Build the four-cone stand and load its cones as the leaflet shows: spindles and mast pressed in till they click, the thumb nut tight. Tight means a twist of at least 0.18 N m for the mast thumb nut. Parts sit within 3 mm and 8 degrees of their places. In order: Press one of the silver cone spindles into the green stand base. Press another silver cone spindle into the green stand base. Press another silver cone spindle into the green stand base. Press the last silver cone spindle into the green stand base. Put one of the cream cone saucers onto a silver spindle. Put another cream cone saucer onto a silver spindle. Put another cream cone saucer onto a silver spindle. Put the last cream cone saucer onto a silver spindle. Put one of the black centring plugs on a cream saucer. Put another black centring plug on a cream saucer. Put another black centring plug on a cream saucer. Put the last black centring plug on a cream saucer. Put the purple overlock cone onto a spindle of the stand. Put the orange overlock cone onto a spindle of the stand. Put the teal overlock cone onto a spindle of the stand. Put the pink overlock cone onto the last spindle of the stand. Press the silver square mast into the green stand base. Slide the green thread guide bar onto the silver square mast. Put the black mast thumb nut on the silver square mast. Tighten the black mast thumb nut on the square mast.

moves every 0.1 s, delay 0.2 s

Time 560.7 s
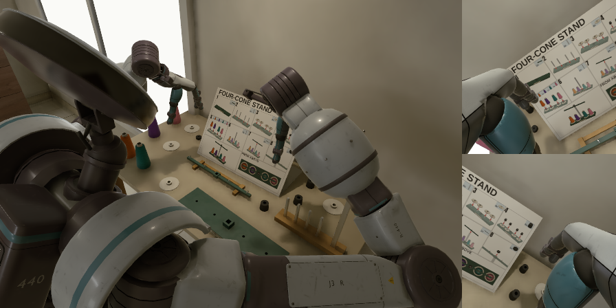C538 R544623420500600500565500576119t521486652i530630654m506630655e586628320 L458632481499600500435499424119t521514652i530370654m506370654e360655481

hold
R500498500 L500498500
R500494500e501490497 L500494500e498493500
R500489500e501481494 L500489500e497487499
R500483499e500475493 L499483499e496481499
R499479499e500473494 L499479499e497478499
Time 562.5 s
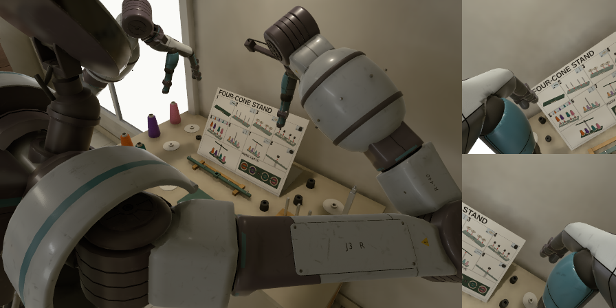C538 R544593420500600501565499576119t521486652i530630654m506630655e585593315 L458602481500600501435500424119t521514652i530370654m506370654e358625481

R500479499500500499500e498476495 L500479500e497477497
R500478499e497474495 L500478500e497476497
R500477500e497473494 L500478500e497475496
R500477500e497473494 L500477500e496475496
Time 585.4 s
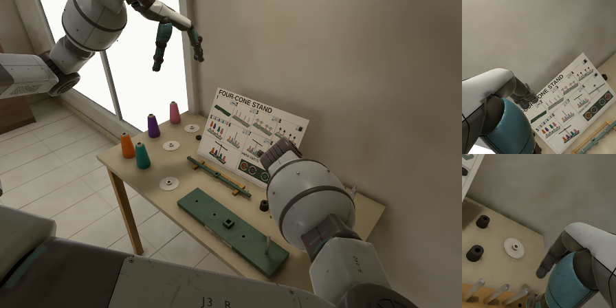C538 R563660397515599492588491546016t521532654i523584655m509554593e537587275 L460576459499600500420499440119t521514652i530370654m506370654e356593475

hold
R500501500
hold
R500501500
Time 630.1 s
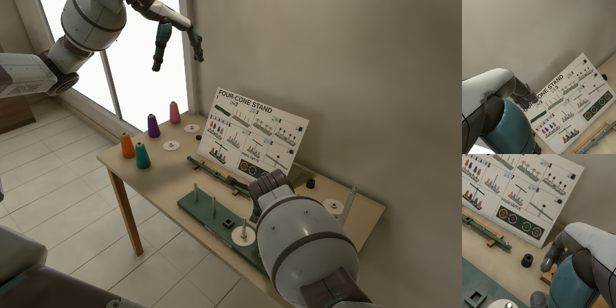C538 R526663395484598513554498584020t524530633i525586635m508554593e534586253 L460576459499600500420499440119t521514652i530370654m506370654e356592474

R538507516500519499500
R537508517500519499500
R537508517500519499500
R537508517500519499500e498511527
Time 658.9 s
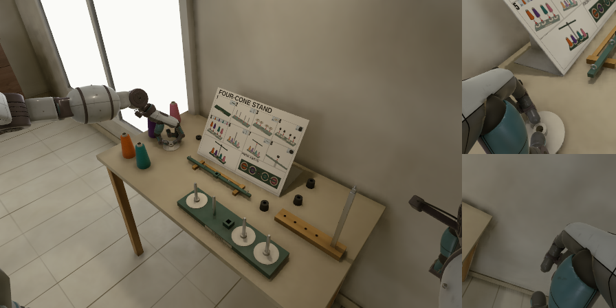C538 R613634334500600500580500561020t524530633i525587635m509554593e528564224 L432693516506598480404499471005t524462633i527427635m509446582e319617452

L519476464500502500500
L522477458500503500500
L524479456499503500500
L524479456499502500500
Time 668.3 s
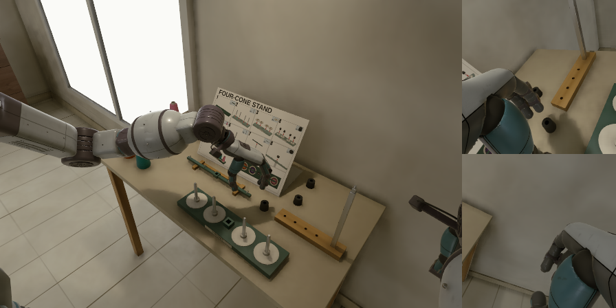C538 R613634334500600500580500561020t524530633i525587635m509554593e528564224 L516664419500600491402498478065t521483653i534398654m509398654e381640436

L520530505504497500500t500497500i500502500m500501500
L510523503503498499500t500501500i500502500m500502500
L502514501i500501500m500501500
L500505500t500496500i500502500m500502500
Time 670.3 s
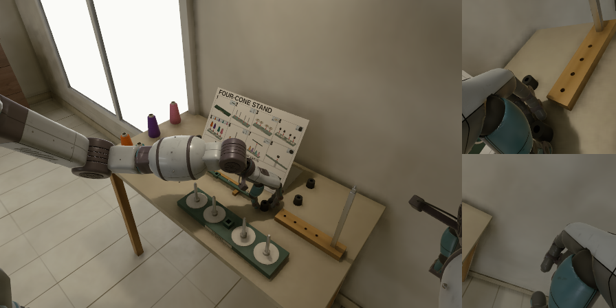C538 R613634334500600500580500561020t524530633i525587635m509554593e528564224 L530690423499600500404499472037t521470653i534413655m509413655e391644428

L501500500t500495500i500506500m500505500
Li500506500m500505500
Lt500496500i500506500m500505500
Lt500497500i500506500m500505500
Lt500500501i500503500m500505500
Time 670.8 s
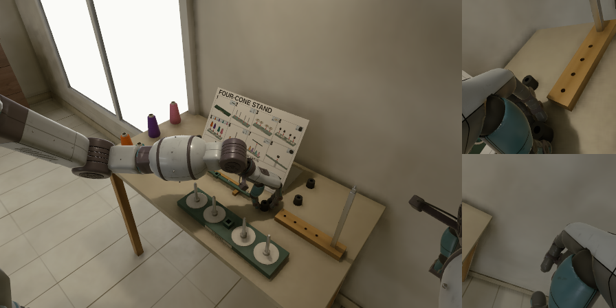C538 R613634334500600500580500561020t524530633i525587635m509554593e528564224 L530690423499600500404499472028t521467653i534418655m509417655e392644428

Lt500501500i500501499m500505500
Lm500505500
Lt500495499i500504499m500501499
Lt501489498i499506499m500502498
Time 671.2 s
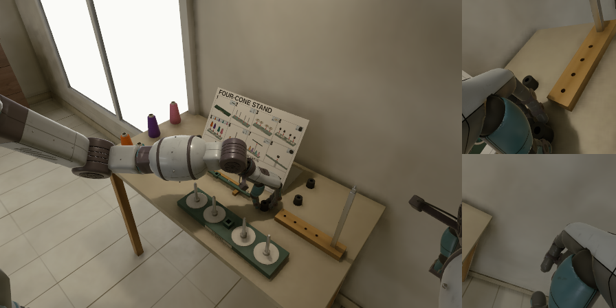C538 R613634334500600500580500561020t524530633i525587635m509554593e528564224 L530690423499600500404499472024t521467654i534421655m509423655e392644428

L500496500t501488497
L499488500t501488498i499506499m500504499
L497478495m500504498
L492469486t501489498i499507498m500505498
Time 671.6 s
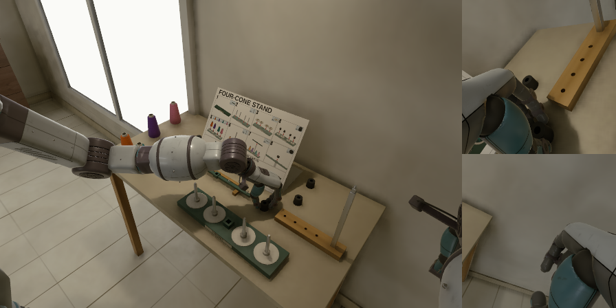C538 R613634334500600500580500561020t524530633i525587635m509554593e528564224 L530690423499600500404499472021t521465653i534422655m509424654e392644428

L487464477t501488497i499508498
L484464471t501487496m500505498
L482465467t501485496i498509497m500506498
L480467465499500500500e497502499
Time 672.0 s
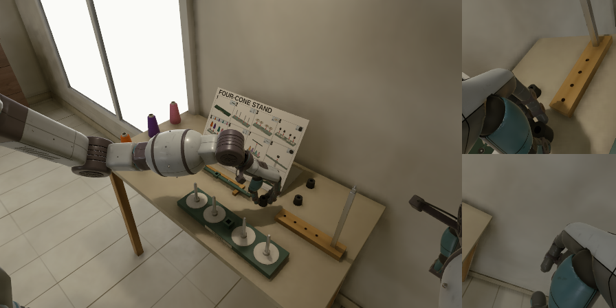C538 R613634334500600500580500561020t524530633i525587635m509554593e528564224 L527678418499600500404499472021t521464654i534423655m509424654e390643429

L479469463
L479472463499501501500
L480477463
L482485467
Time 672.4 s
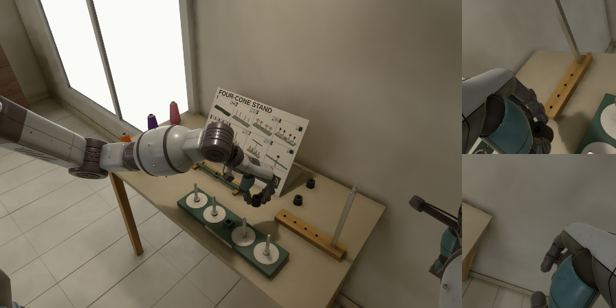C538 R613634334500600500580500561020t524530633i525587635m509554593e528564224 L518664404500600500404500471020t521464653i534423655m509424654e388645428

L486497474
L492507484499500501500
L496511493
hold
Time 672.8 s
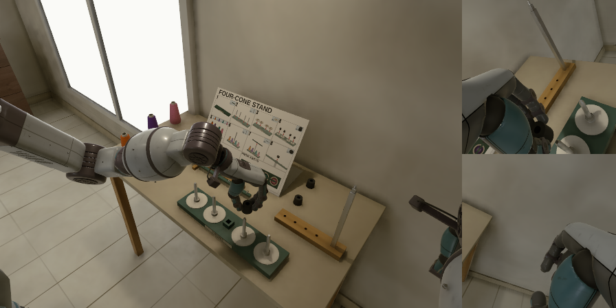C538 R613634333500600500580500561020t524530633i525587635m509554593e528564224 L511657391500600499404500472020t521464653i534423655m509424654e388647424

hold
hold
L500500499
hold
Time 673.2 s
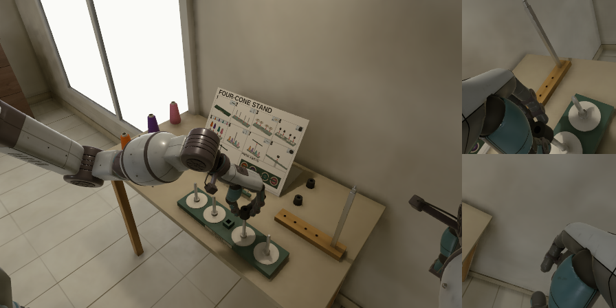C538 R613634334500600500580500561020t524530633i525587635m509554593e528564224 L510660389499600498404499472020t521464653i534423655m509424654e387648423

hold
L500502500499500499500
L500505500498500498500
L499509500499500498500
L499512500
L500518500
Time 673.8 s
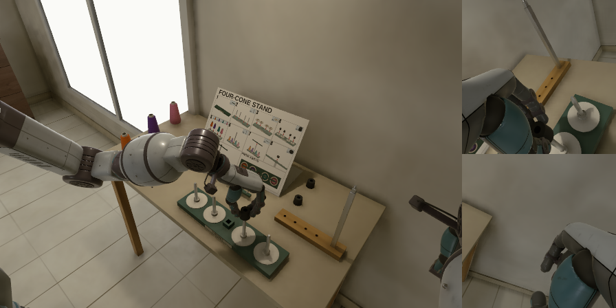C538 R613634334500600500580500561020t524530633i525587635m509554593e528564224 L510661389501600497404500472020t521464653i534423655m509424654e385649423

L501523501e490502499
L500529500e489503498
L500533500
L499532500
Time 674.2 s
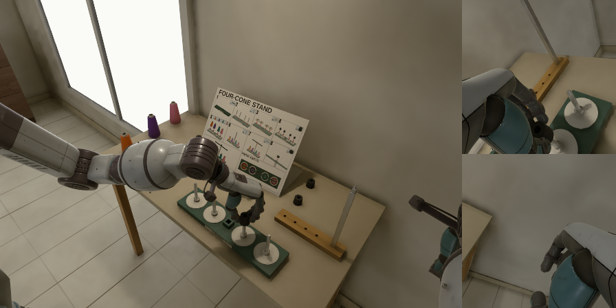C538 R613634334500600500580500561020t524530633i525587635m509554593e528564224 L510668389501600497404501472020t521464653i534423655m509424654e382650422

L500524500
L500513500
L500505500
L500500500
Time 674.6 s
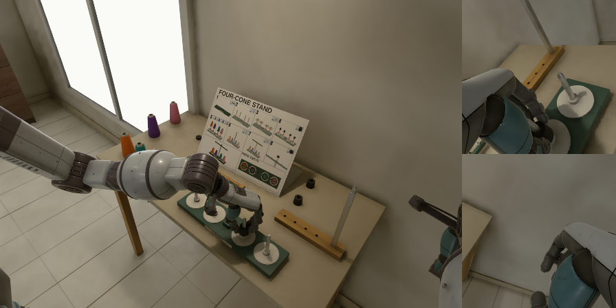C538 R613634334500600500580500561020t524530633i525587635m509554593e528564224 L510681389501600497404500472020t521464653i534423655m509424654e378652419

hold
Lt501489497i499507498m499504498
Lt500496499i500502499m500501499
L500499500t500501500i500499500m500499500
hold
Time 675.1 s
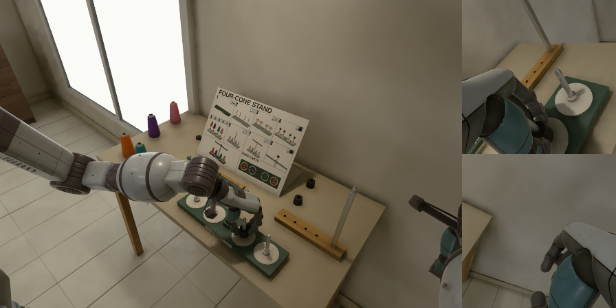C538 R613634334500600500580500561020t524530633i525587635m509554593e528564224 L510681389502600497404501472020t521464653i534423655m509424654e377652419

Lt500501500i500499500m500499500
Lm500499500
L500498500t500503500i500497500m500497500
L500490500t500506500i499492500m500491500
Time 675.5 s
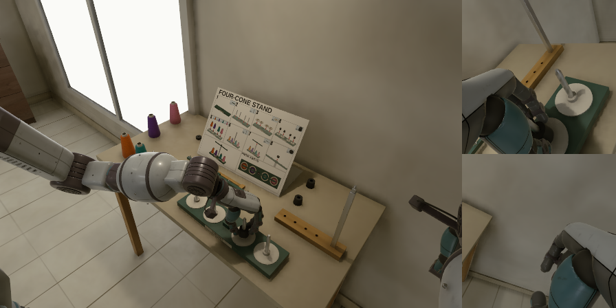C538 R613634334500600500580500561020t524530633i525587635m509554593e528564224 L510681389502600497404501472024t521466653i534421655m509422654e377652419

L500481500t500508500i499490500m500489500
L500472500t500508500i500491500m500490500
L500466500t500504500
L501462501e515491510
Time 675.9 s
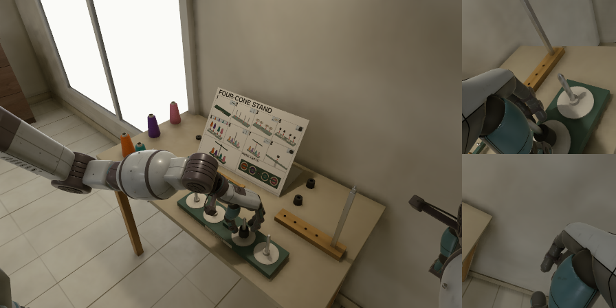C538 R613634334500600500580500561020t524530633i525587635m509554593e528564224 L510677389502600497404501472038t521472653i533414655m509414654e378652420

L503462502
L510469508500502501500
L520478516
L532492527500503501500
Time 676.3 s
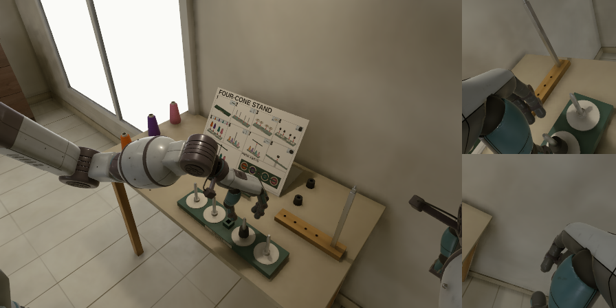C538 R613634334500600500580500561020t524530633i525587635m509554593e528564224 L510662389502600497404501472047t521476653i534409655m509409654e384649423

L540504533501504500500
L543513536501504500500
L542517535501503500500
L541520535501503500500e523486506
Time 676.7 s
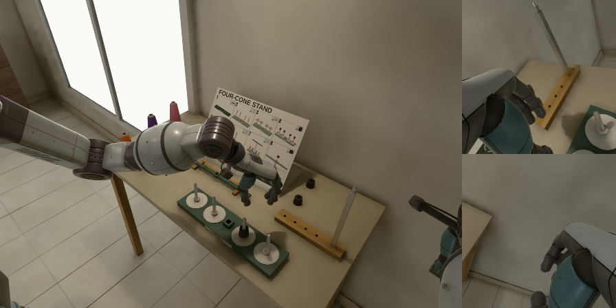C538 R613634334500600500580500561020t524530633i525587635m509554593e528564224 L522657399501600498403500477047t521476653i534409655m509409654e394643427

L541523534501504499500e524485505
L541524535501504499500
L540525534501504499500
L539526532501503499500
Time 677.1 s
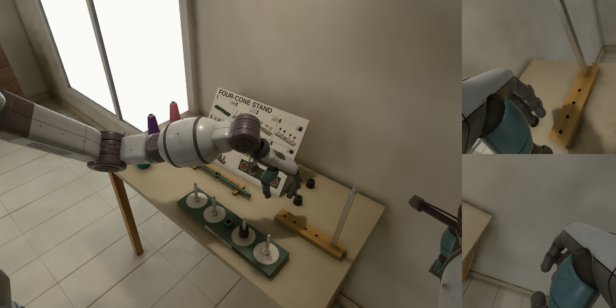C538 R613634334500600500580500560020t524530633i525587635m509554593e528564224 L540666413499600499402499482047t521476653i534409655m509408654e405637429

L535527529501503499500
L527523522
L517519515501501498500
L508511507
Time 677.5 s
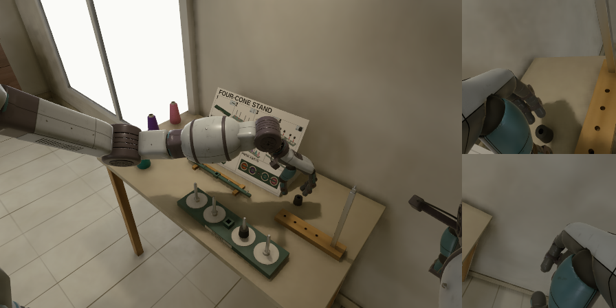C538 R613634334500600500580500561020t524530633i525587635m509554593e528564224 L556676426498600499401498487047t521476653i534409655m509408654e418630427

hold
L500501500501500499500
hold
L500502500t501496500i500503500m500502500
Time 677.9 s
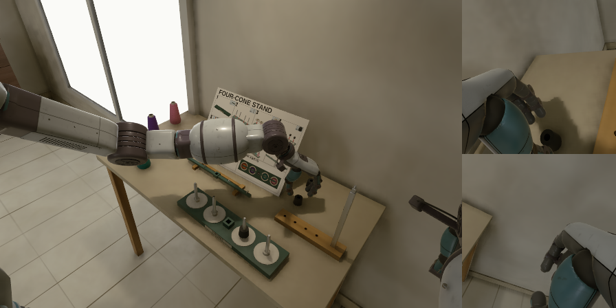C538 R613634334500600500580500561020t524530633i525587635m509554593e528564224 L561681430499600500401499488047t521476653i534409655m509408654e422628426

L500505500t501497500i500502500m500501500
L499510500t501493499i499503499m500502499
L499515500t500498500i500502500m500501500
L500517501t500499500i500502500
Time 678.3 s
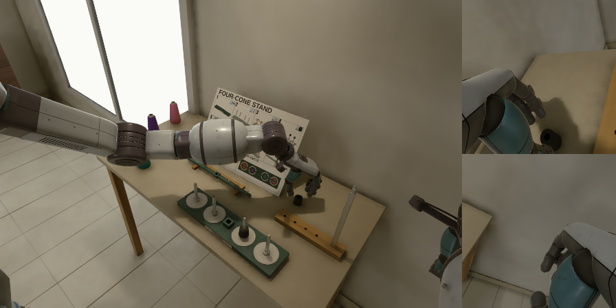C538 R613634334500600500580500561020t524530633i525587635m509554593e528564224 L561682430500600500401500488043t521473653i534411655m509410654e422629426

L500515500501501500500t500494499i500504500m500503500
L500513500t500501500i500501500m500501500
L500508500i500499500m500501500
hold
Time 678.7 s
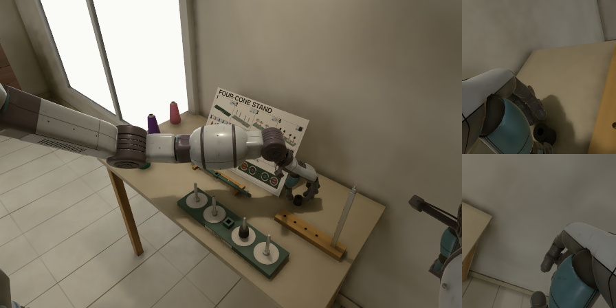C538 R613634334500600500580500561020t524530633i525587635m509554593e528564224 L561688430500600501401500489037t522470653i534414655m509411654e422630424

Lt500501500i500499500
hold
Lt500499500i500502500m500501500
Lt500496500i500505500m500505500
L501500499i500505500
Lt500496500i500505500m500505500
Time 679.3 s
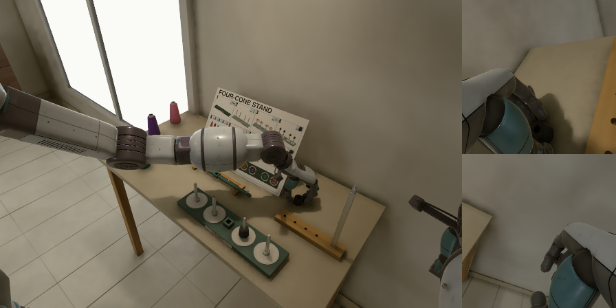C538 R613634334500600500580500561020t524530633i525587635m509554593e528564224 L561690430500600501401500489038t522471653i534413655m509412654e422630423

Lt500496500i500505500m500505500
Li500505500m500505500
Lt499497500i500506500m500505500
Lt499500500i500501500m501500500
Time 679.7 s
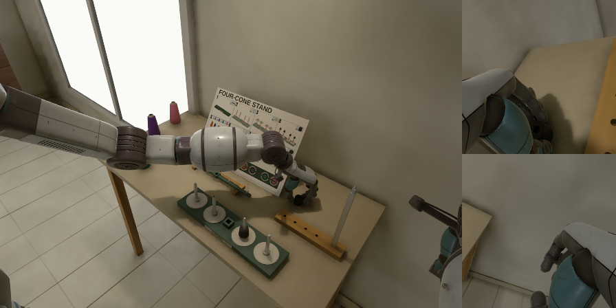C538 R613634334500600500580500561020t524530633i525587635m509554593e528564224 L561690430500600501401500489026t522466653i534420655m509419654e422630423

Lt500494499i499502499m500501499
Lt502489497i499504498m499504498
L500499500t502485496i499507498m499506498
L499491499
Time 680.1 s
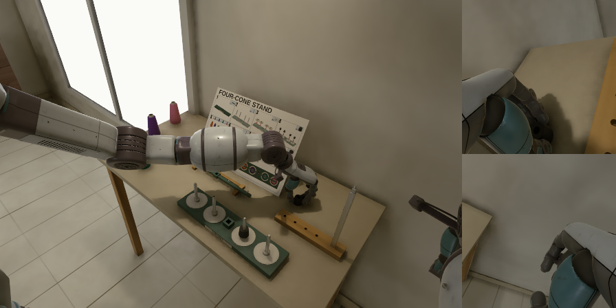C538 R613634334500600500580500561020t524530633i525587635m509554593e528564224 L561690430500600501401500489024t521466653i534422655m510421654e422630423

L497481496i499508498m500506498
L491472485e490501508
L483468472
L477468463
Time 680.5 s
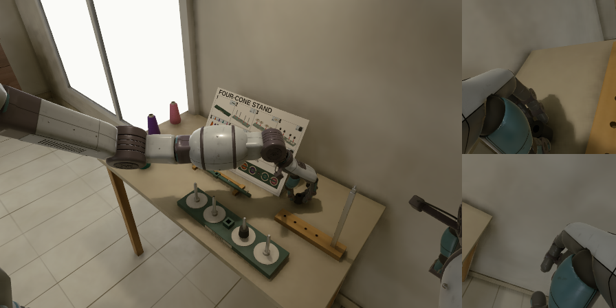C538 R613634334500600500580500561020t524530633i525587635m509554593e528564224 L561686429500600501401500489021t521463653i534422655m509422654e421630424

L475471458
L474473456499500501500
L474475454
L474476454
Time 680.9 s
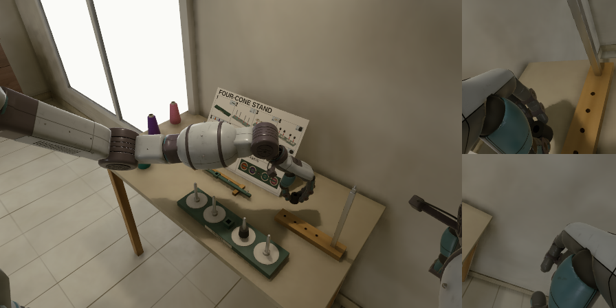C538 R613634334500600500580500561020t524530633i525587635m509554593e528564224 L552673416501600502401501489021t521463653i534422655m509422654e414634426

L473478454499501501500e491509495
L472479454e492508495
L472481454e494509491
L474485454499500501500e495510488
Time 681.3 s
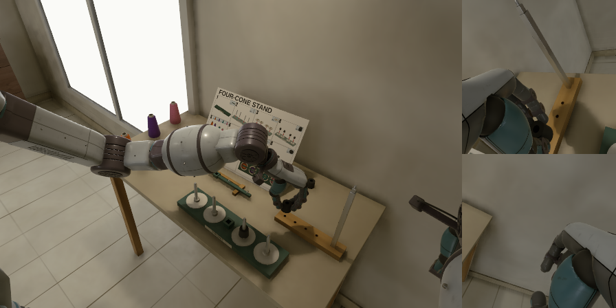C538 R613634334500600500580500561020t524530633i525587635m509554593e528564224 L541663397501600501401501489021t521463653i534422655m509422654e408639424

L476493457
L482504468499500501500
L490510482
L496510493
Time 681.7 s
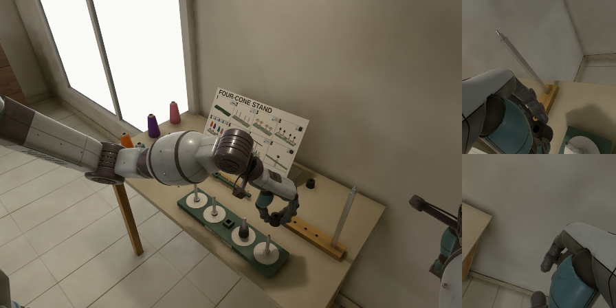C538 R613634334500600500580500561020t524530633i525587635m509554593e528564224 L529657378501600500401501490021t521463653i534422655m509422654e405643419

L499504498t503488497
hold
hold
L499502499501501499500
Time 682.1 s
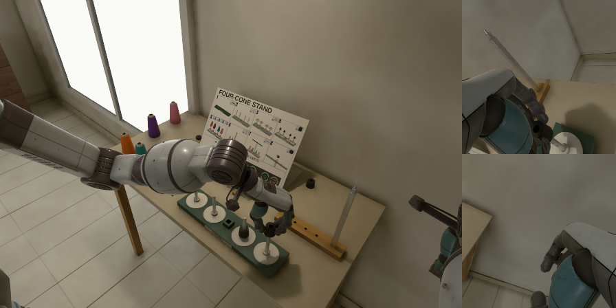C538 R613634334500600500580500561020t524530633i525587635m509554593e528564224 L526660373500600500401500490021t521463653i534422655m509422654e403646417

L499505499502501498500
L499509499
L500512500
L500518500
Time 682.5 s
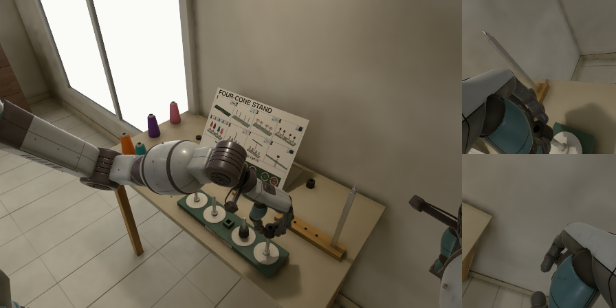C538 R613634334500600500580500561020t524530633i525587635m509554593e528564224 L526661373501600501400501491021t522463653i534422655m509422654e402646417

L500524500
L500529500
L500532500
L499531500e490505497
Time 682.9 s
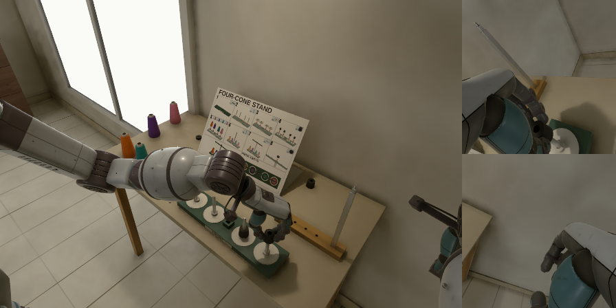C538 R613634334500600500580500561020t524530633i525587635m509554593e528564224 L526668373502600501400502491021t522463653i534422655m509422654e400648416

L500525500e492504499
L500514500
hold
L500500500
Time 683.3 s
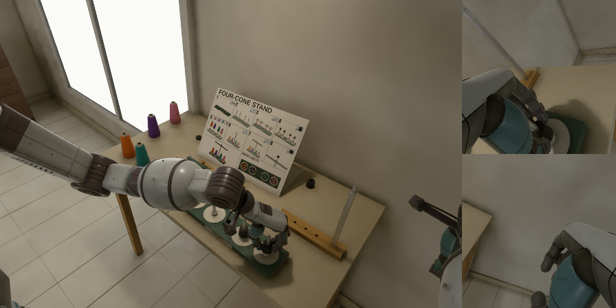C538 R613634334500600500580500561020t524530633i525587635m509554593e528564224 L526680373502600501400502491021t522463653i534422655m509422654e396650414

hold
hold
hold
Lt501494499i499504499m500503499
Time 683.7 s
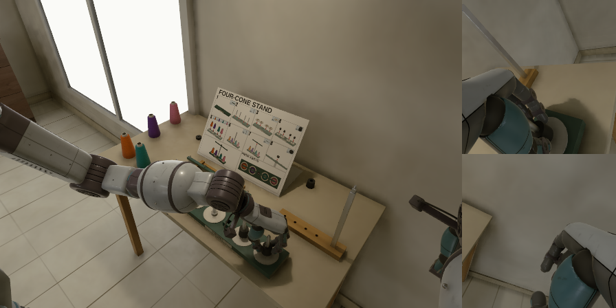C538 R613634334500600500580500561020t524530633i525587635m509554593e528564224 L526681373502600501400502491021t522463653i534422655m509422654e395650414

L500499500t500499500i500501500m500501500
Lt500501500i500499500m500499500
hold
Lt500501500i500499500m500499500
L500498500i500499500m500498500
L500490500t500505500i500494500m500494500
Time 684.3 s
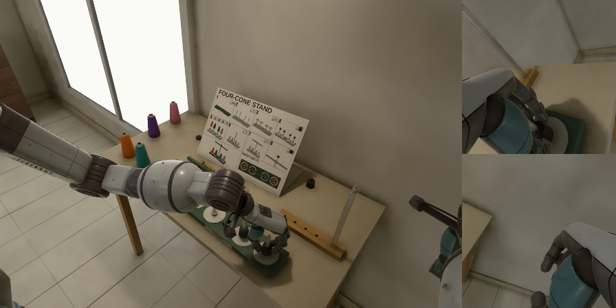C538 R613634334500600500580500561020t524530633i525587635m509554593e528564224 L526681373502600501400502491024t521465653i534421655m509421654e395650414

L500481500t500508500i499490500m500490500
L500471500t500509500i499489500m500490500
L500465500t500505500i500494500
L501463500
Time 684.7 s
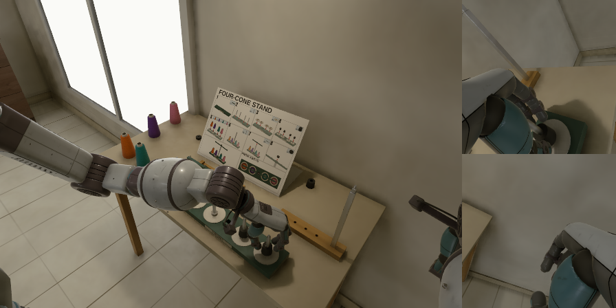C538 R613634334500600500580500561020t524530633i525587635m509554593e528564224 L526677373502600501400502491035t521470653i534415655m509415654e396650415

L502466503500499500500e514490507
L508476513500497500500
L516487525501494499500
L522499536501491499500
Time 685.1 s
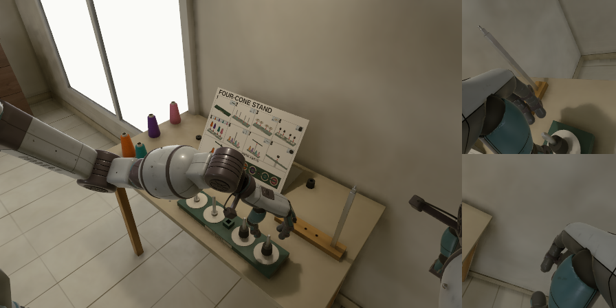C538 R613634334500600500580500561020t524530633i525587635m509554593e528564224 L526663373502600501401502490046t521475653i534409655m509409654e401647417

L527505544501488499500
L530509548501487498500
L531511548501487497500e512492503
L530512548501487497500
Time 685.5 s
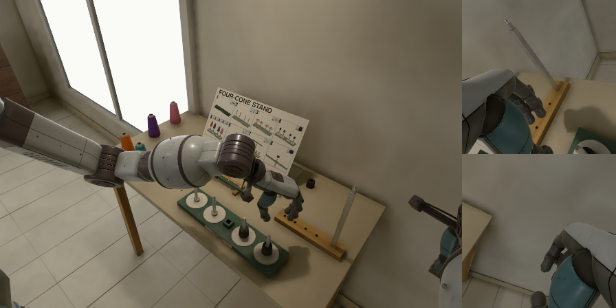C538 R613634334500600500580500561020t524530633i525587635m509554593e528564224 L535661387503600502403503478046t521475653i534409655m509409654e406643418

L530511549502488497500
L529513548502488497500
L530513548502487497500
L530514547502487497500e522487498
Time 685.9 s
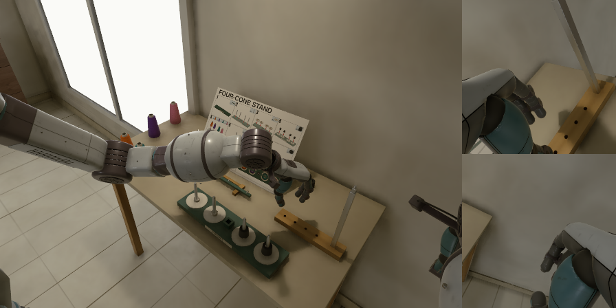C538 R613634334500600500580500561020t524530633i525587635m509554593e528564224 L548665407505600504408506461046t521475653i534409655m509409654e412640419

L530513547502487497500e524485498
L530514547502487497500e526483496
L530515546502487497500e529481494
L529515546502488497500
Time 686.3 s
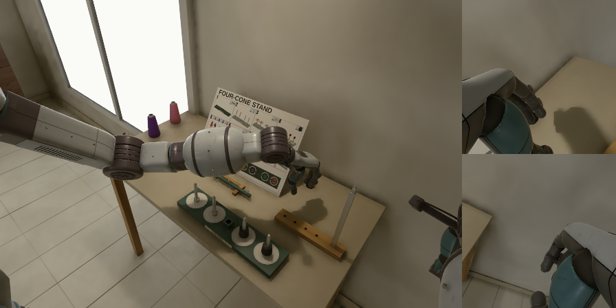C538 R613634334500600500580500560020t524530633i525587635m509554593e528564224 L561671428507600506417509444046t521475653i534409655m509409654e422634418

L527516542502489497500
L520516532502492498500
L513514520502495498500
L506509510
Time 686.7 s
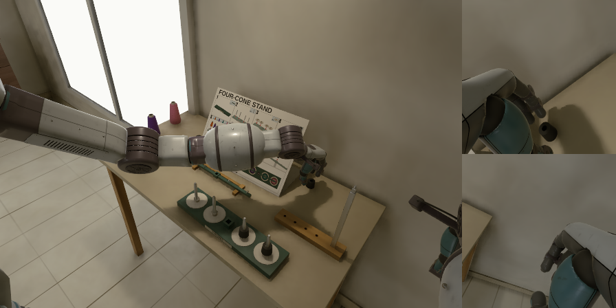C538 R613634334500600500580500561020t524530633i525587635m509554593e528564224 L574677446508599508429511431046t521475653i534409655m509409654e435625415

hold
hold
hold
L500505499t500498500i500503499m500501500e500499502
